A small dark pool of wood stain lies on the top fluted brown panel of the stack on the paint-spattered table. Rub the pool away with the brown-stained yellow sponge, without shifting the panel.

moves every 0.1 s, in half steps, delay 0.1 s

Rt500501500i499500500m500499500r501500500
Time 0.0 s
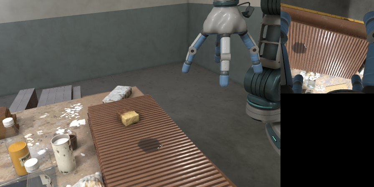C525 R552555401500600500478500402160t500407658i593500658m500593658r407500658e607517439

R491504507500504500500t500512500i488500500m500488500r512500500
R478512518500508500500
R459524535500514500500t500511499i489500499m500489499r511500499
R442534550500520500500t500511499i490500499m500490499r510500499
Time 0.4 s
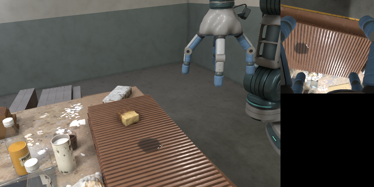C525 R547558405500600500473500404143t500419658i582500658m500582658r419500658e606517439

R429540559500524500500t500511500i489500500m500489500r511500500
R423544564500526500500t500504501i494500501m500494501r506500501
R420546568500528502500t500515501i476500501m500476501r524500501
R420548570500530502500t500505500i494500500m500494500r506500500
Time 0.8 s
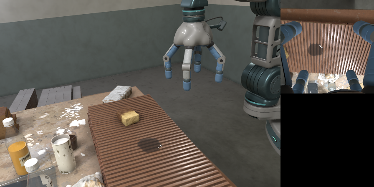C525 R531567418501600500455500411120t500430658i569500658m500569658r431500659e598517441

R420548568500530502500t500515499i479500499m500479499r521500499
R418548568500528502500t500495499i508500499m500508499r492500499
R418550568500528502500
R420550568500528502500t500491500
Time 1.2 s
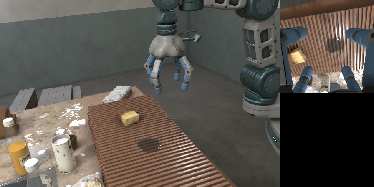C525 R514577432501600500438501422111t500434658i564500658m500564658r436500658e585520443

R420550566500528502500
R420550566500528502500
R420552566500528502500
R420552566500530502500
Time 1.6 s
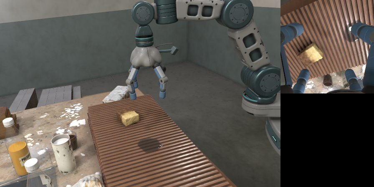C525 R500586445501600500425501434120t500430658i569500658m500569658r431500658e573525446

R425552560500526502500
R431550555500520502500
R444542546500512502500
R457532533
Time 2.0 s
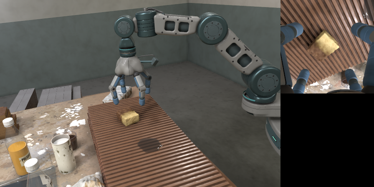C525 R485597457501600500414501448120t500430658i569500658m500569658r431500658e557537451

R472520518
hold
hold
R500498500
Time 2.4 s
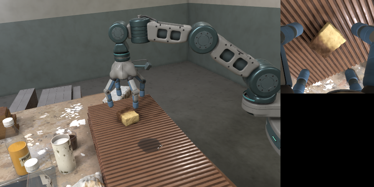C525 R480601460500600500414500449120t500430658i569500658m500569658r431500658e551545453

Rt500501500i499500500m500499500r501500500
R498508502t500502500i497500500m500497500r503500500
R498518502t500506500i491500500m500491500r509500500e499498488
R498534502500498500500t500505500i496500500m500496500r504500500e501498488
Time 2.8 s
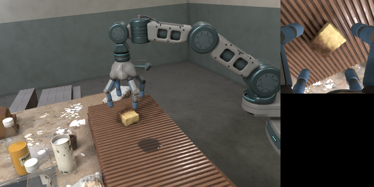C525 R480603461500600500414500449114t500433658i566500658m500566658r434500658e551544453

R498548500500496500500t500502500i498500500m500498500r502500500
R498552504500496500500t500506500i492500500m500492500r508500500
R498550502500496500500t500502500i497500500m500497500r503500500
R498542498t500505500i492500500m500492500r508500500
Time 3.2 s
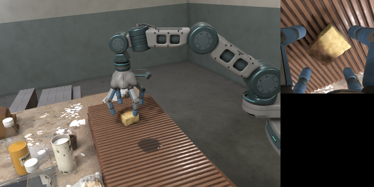C525 R479613461500600500416500446102t500439658i560500658m500560658r440500658e551545452

R498536500t500501500i498500500m500498500r502500500
R500528502t500505499i493500499m500493499r507500499
R500520500t500505500i498500500m500498500r502500500
R500510498i494500499m500494499r506500499
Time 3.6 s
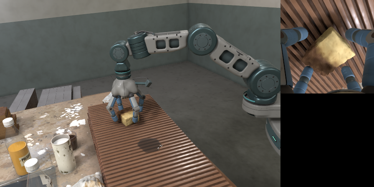C525 R479619461501600500416500446094t500442657i555500657m500555657r445500657e550546452

Rt500508500i489500499m500489499r511500499
Rt500501500i501500500m500501500r499500500
Rt500501500i499500500m500499500r501500500
Rt500511500i489500500m500490500r511500500
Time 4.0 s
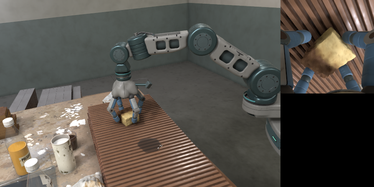C525 R479620461500600500416500446085t500447657i552500657m500551657r448500657e550546452

Ri488500500m500488500r512500500
Rt500512500i488500500m500488500r512500500
Rt500502499i495500499m500497499r505500499
Rt500505499i489500498m500491498r511500498
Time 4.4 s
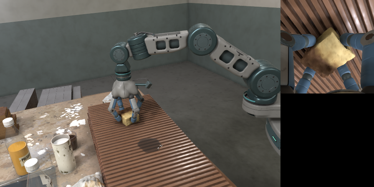C525 R479620461500600500416500446063t500459657i544500658m500541657r456500658e550546452

Rt500502500i496500499m500497500r504500499
Rt500506499i490500498m500491498r510500498
Rt500509498i485500496m500486496r515500496
Rt500511497i482500495m500484495r518500495
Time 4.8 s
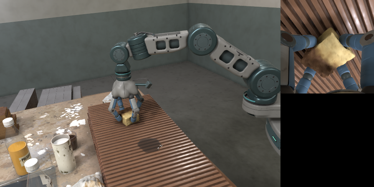C525 R479620461500600500416500446058t500461657i542500657m500539657r458500657e550546452

hold
Rt500508497i485500495m500487496r515500495
Rt500507498i486500496r514500496
Rt500505499i489500497m500491498r511500497
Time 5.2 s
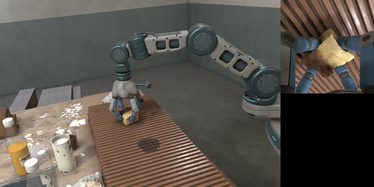C525 R479620461500600500416500446045t500467655i536500656m500532655r464500656e550546452

Rm500493498
R500488494m500492498r511500497
R501474484t500505499i489500497
R505468458500492500500
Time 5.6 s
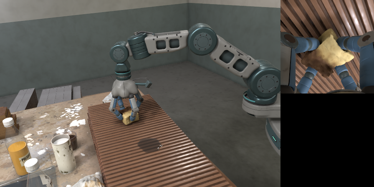C525 R479617460500600500416500446045t500467656i536500656m500532656r464500656e551545452

R510472431500484500500
R511482411500478500500t500506499m500491497r512500497
R510492398500476500500
R510502398500476500500i488500497
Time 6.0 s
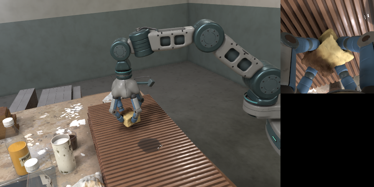C525 R482613442500600500424500435044t500468657i536500657m500532656r464500657e553541443

R512506403500476500500t500506498m500490497r513500497
R510516423500482500500r513500496
R507528440500490500500i487500496m500490497
R505532464500496500500t500506498m500490497
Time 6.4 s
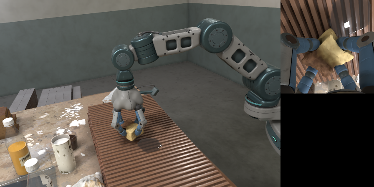C525 R484617425500600500433500425043t500469656i535500657m500531656r465500657e554540434

R504528480
R501518492
hold
hold
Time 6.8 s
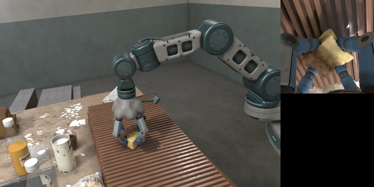C525 R484621422500600500434500425042t500469656i534500657m500530656r465500657e554541432

R516502501
R534502503
R560502507
R577502512
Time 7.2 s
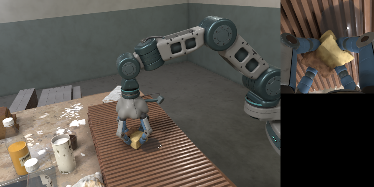C525 R490621423499600500434500425041t500470656i534500657m500530656r465500657e559535434

R587500517
R585500517
R569502510
R546502502
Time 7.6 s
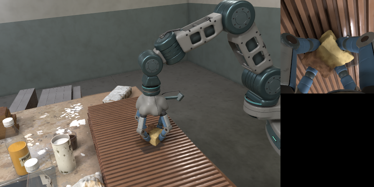C525 R507621426499600500434499425041t500470656i534500657m500530656r465500657e572525437

R511502491
R481502482
R452502472
R429502464
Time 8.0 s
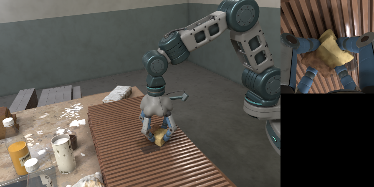C525 R505621423500600500434500425041t500470656i534500657m500530656r465500657e570527435

R419502461
R421502462
R436502467
R460502475
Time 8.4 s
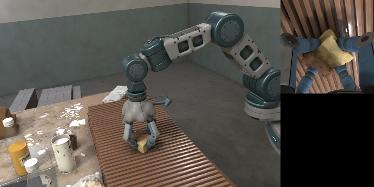C525 R490621415501600500434501425041t500470656i534500657m500530656r465500657e558537429

R493502485
R522502496
R554500504
R577502512
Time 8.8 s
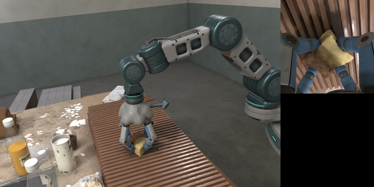C525 R494621413500600500434500425041t500470656i534500657m500530656r465500657e561534429

R587502517
R585502517
R567502509
R546502502
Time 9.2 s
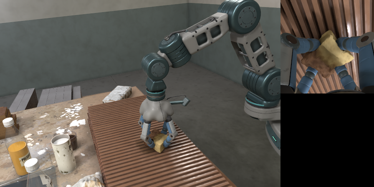C525 R510621417499600500434499425041t500470656i534500657m500530656r465500657e574525433

R513502491
R481502482
R450502472
R429502464
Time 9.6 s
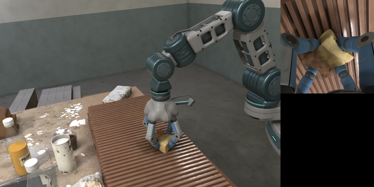C525 R510621414500600500434500425041t500470656i534500657m500530656r465500657e574525432

R419502461
R421502462
R436502469
R456502474
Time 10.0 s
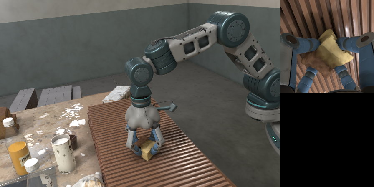C525 R493621406501600500434501425041t500470656i534500657m500530656r465500657e560536424

R477502486
hold
hold
R496486506
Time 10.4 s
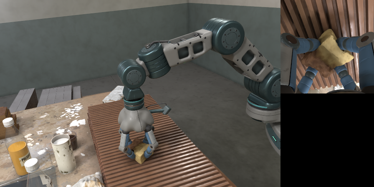C525 R491621404500600500434500425041t500470656i534500657m500530656r465500657e558538423

R493472517
R491464543500504500500
R487468567500510500500
R483480589498514500500
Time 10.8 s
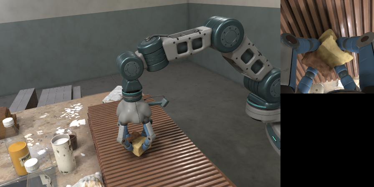C525 R489615410500600500433500426041t500470656i534500657m500530656r465500657e558537425

R482492599498516500500
R482498603500518500500
R482500601502518500500
R482500601502518500500
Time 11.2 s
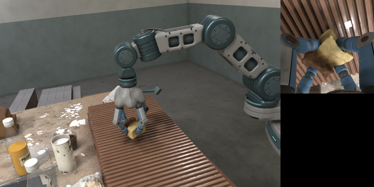C525 R485613433500600500423500436041t500470656i534500657m500530656r465500657e556538438

R482500601500516500500
R482504597500514500500
R483508587500514500500
R488518569
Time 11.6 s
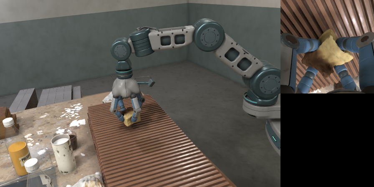C525 R481614453500600500416500445041t500470656i534500657m500530656r465500657e552543448

R492526550
R494526530
R497522516
R500512506
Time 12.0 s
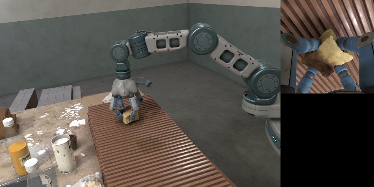C525 R479619461500600500416500446041t500470656i534500657m500530656r465500657e550546452

R500504502
hold
hold
Rt500503499i491500497m500494497r510500497
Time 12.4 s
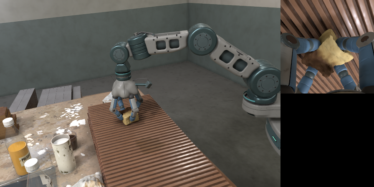C525 R479620461500600500416500446041t500470656i534500657m500530656r465500657e550546453

Rt500493500i502500499m500505500r499500499
Rt500482501i513500500m500517501r487500500
Rt500481501i516500500m500519501r484500500
Rt500485501i513500500m500517500r487500500
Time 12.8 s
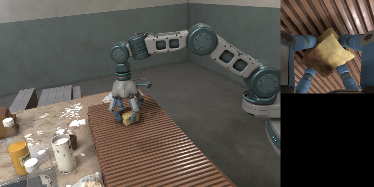C525 R479620461500600500416500446071t500454657i546500657m500544657r453500657e550546453

Rt500493500i510500500m500510500r491500500
Rt500499500i503500500m500503500r497500500
Rr501500500
R500494500t500488500i511500500m500512500r489500500
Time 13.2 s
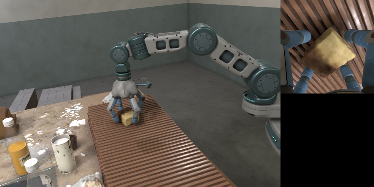C525 R479620461500600500416500446086t500448657i554500657m500553657r446500657e550546452

R502480500t500486500i512500500m500513500r488500500
R506462500t500489500
R510444499
R520434498
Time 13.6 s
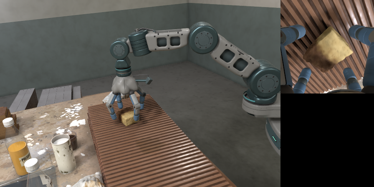C525 R480613461500600500416500446110t500435658i565500657m500564657r435500657e552544452

R537432495
R545438494
R545448494
R539460495
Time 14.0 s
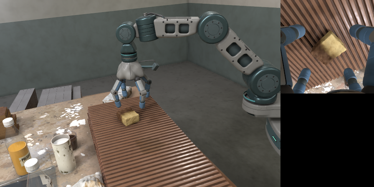C525 R488600460500600500416500446111t500435658i565500657m500565657r435500657e560534451

R530468496
R518480497
R508492499
hold
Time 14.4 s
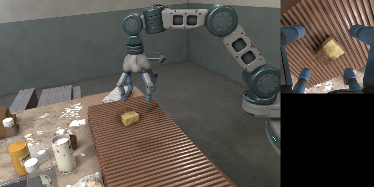C525 R493595459500600500416500446111t500435658i565500657m500565657r435500657e564531451

hold
hold
hold
hold
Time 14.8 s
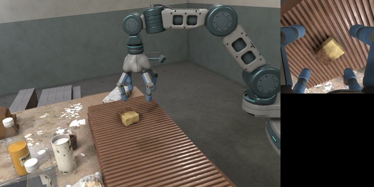C525 R493595459500600500416500446111t500435658i565500657m500565657r435500657e565531451

hold
hold
hold
hold
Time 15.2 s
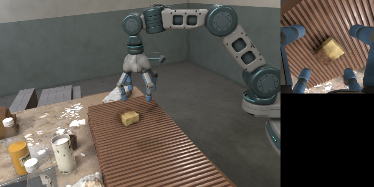C525 R493595459500600500416500446111t500435658i565500657m500565657r435500657e565531451

hold
hold
hold
hold
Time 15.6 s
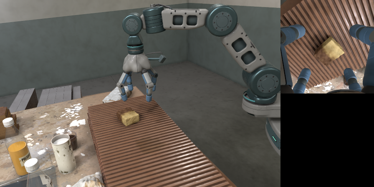C525 R493595459500600500416500446111t500435658i565500657m500565657r435500657e565531451

hold
hold
hold
hold
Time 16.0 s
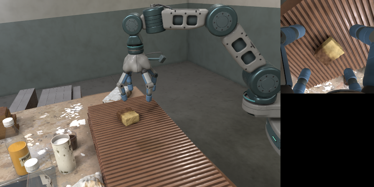C525 R493595459500600500416500446111t500435658i565500657m500565657r435500657e565531451

done
